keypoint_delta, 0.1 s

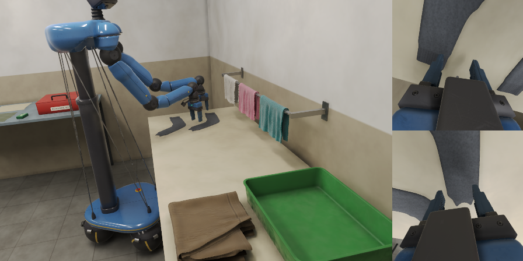R -42 640 1877, 6 100 1, 69 -3 -73, 60. L 6 640 2091, 6 100 1, -94 6 -35, 57. Base. Camera 702, -3 36 93, 100 7 0

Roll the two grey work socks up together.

R511499513504500497493501499 L530499512501501512498501489 B500500500
